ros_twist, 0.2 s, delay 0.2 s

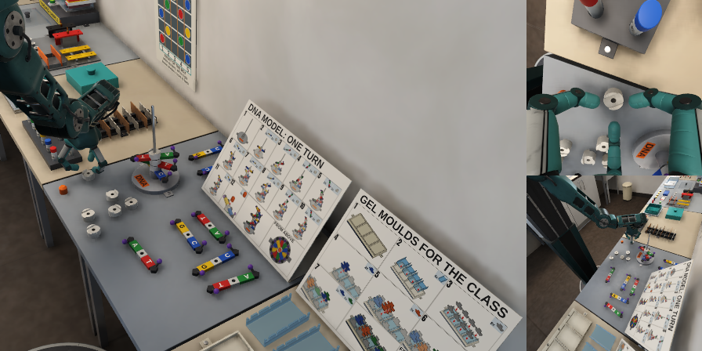R 304 338 35, 0 1 -100, 99 -14 0, 46, tips 0 -31 136, 27 16 136, -27 16 136. Base. Camera -36 -939 1016, 48 63 -61, 83 -56 8

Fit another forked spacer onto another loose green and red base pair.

twist: {linear: {x: -0.005, y: -0.001, z: -0.059}, angular: {x: 0.00, y: 0.00, z: 0.00}}
gripper: {position: 0.047}
thumb: {thumb_x: 0.000, thumb_y: 0.000, thumb_z: 0.000}
index: {index_x: 0.000, index_y: 0.000, index_z: 0.000}
middle: {middle_x: 0.000, middle_y: 0.000, middle_z: 0.000}
cmd_vel: {linear: {x: 0.000, y: 0.000}, angular: {z: 0.00}}
